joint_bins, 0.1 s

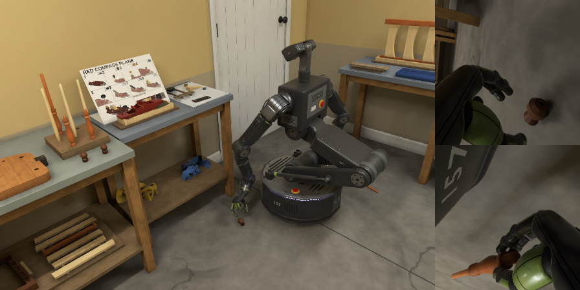R joints -24 34 -27 63 47 -75 9, -104 -342 133, -99 13 -10, 10 -3 -99, 16, tips 15 26 124, 24 57 125, 5 57 125, -10 43 56, -22 41 51. L joints 32 30 -119 60 38 -71 135, 177 391 79, -47 21 -86, -42 -91 0, 57, tips 15 -11 124, 24 -83 125, 6 -82 125, -10 -40 66, -21 -39 59. Torso joints 16. Base. Camera -910 1576 1443, 64 -60 -48, -71 -70 -7

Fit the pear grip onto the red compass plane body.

128 128 128 128 128 128 128 3 128 128 128 128 128 128 128 128 128 128 128 128 128 128 128 122 119 131 107 131 135 121 150 128 130 128 128 128 128 128 128 128 128 128 128 128 128 128 128 128 128 128
